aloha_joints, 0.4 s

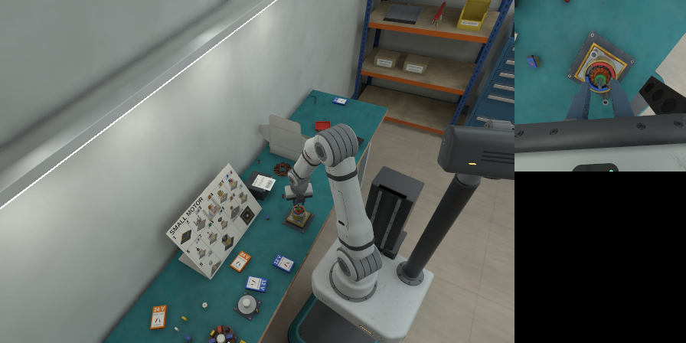R joints 115 20 134 -9 19 30, -116 -355 140, -10 -9 -99, -70 72 1, 26. Torso joints 545. Base. Camera 555 119 1273, -46 -49 -74, -63 77 -11
[2.001, 0.353, 2.337, -0.165, 0.333, 0.523, 0.24, 0.545, 0.000, 0.000, 0.000]

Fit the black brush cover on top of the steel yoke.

[2.061, 0.404, 2.114, -0.068, 0.543, 0.498, 0.59, 0.545, 0.000, 0.000, 0.000]
